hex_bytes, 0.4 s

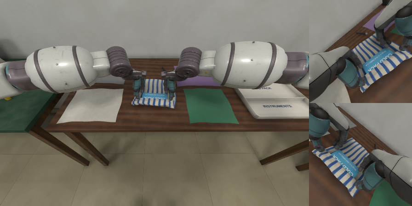R 83 466 478, -1 99 -14, -21 13 97, 36, tips 21 30 153, 30 86 155, 6 86 155. L -87 464 484, 1 99 -13, -22 -13 -97, 36, tips 21 -30 153, 30 -86 155, 6 -86 155. Base. Head 0 49. Camera 1323, 0 75 66, 100 0 0

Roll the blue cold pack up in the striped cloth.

8557757936B38EE803A648067DC7FF8018168007FF81E8018608627989378DF8D5A767FD81D7FF8017E28017FF7E0801800800800800800
